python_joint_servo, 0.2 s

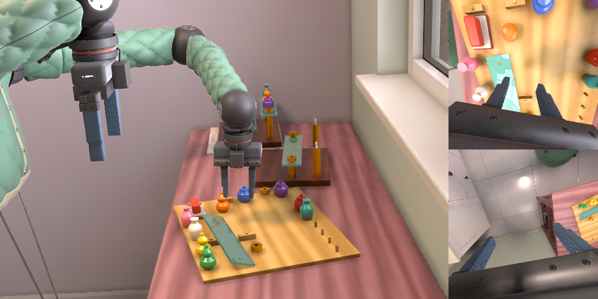R joints 145 87 -121 123 -74 109 -142, 524 -526 1180, 0 0 -100, 0 100 0, 110. L joints 86 34 -97 110 86 -82 -18, 687 42 856, -5 0 -100, 100 -7 -5, 50. Torso joints 633. Base. Camera 755 -1461 1463, -6 95 -31, 100 4 -7
right.servo_j([2.538, 1.516, -2.110, 2.141, -1.296, 1.897, -2.485])
right.gripper.move(0.110)
left.servo_j([1.498, 0.598, -1.700, 1.917, 1.499, -1.438, -0.314])
left.gripper.move(0.050)
torso.move(0.633)
base.move(0.000, 0.000, 0.000)

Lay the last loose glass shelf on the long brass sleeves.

left.servo_j([1.482, 0.556, -1.691, 1.927, 1.487, -1.439, -0.096])
left.gripper.move(0.059)
